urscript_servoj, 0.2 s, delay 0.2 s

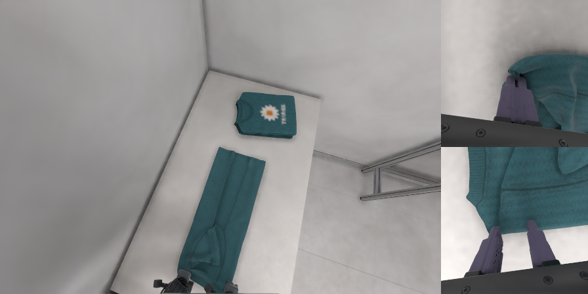R joints -50 0 -43 84 40 -36 113, -72 -32 37, 0 0 -100, 95 -31 0, 36. L joints -40 27 -50 94 24 -47 -72, -29 156 25, 0 0 -100, 95 -31 0, 3. Torso joints 697. Base. Head 0 69. Camera 216 0 1005, 36 0 -93, 0 -100 0
servoj([-0.8644, 0.0068, -0.7590, 1.4676, 0.7020, -0.6264, 1.9808]) # right
rq_move(157) # right
servoj([-0.6970, 0.4749, -0.8788, 1.6450, 0.4128, -0.8184, -1.2549]) # left
rq_move(248) # left
set_torso([0.697])
set_base([0.000, 0.000, 0.0000])
set_head([0.0006, 1.2004])

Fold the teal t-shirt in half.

servoj([-0.8497, -0.0021, -0.7501, 1.4434, 0.6882, -0.6220, 1.9886]) # right
rq_move(138) # right
rq_move(255) # left
set_base([0.000, 0.000, -0.0001])
